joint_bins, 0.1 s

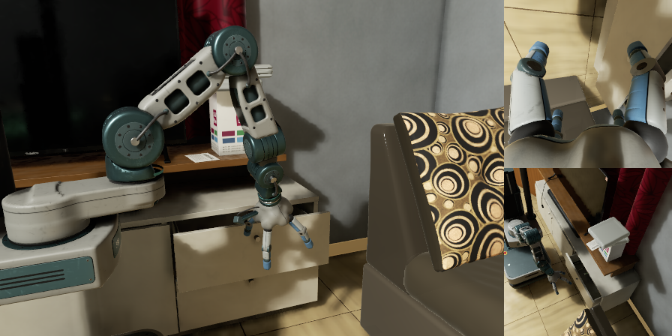R joints -10 6 45 124 -21 -7 -45, 588 170 197, 26 37 -89, 59 67 45, 160, tips 0 -93 158, 94 0 157, 0 93 158, -93 0 157. Torso joints 324. Camera 230 -733 656, 29 92 -25, 95 -31 -2

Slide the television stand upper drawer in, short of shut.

128 128 126 129 128 129 128 255 128 128 128 128 128 128 128 128 128 128 128 128 128
